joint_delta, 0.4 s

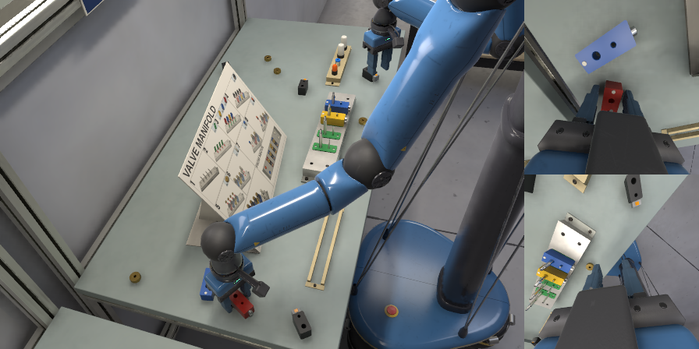R joints 8 -26 136 0 -109 36, 264 -241 140, 0 0 -100, -69 -72 0, 38. L joints 41 21 64 0 -84 -70, 442 526 17, 0 0 -100, -49 -87 0, 45. Torso joints 831. Base. Camera 147 945 953, 28 -62 -73, -94 -33 -9

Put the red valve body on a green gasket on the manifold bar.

R499500500500500501500 L500502493500505500455 B500500500
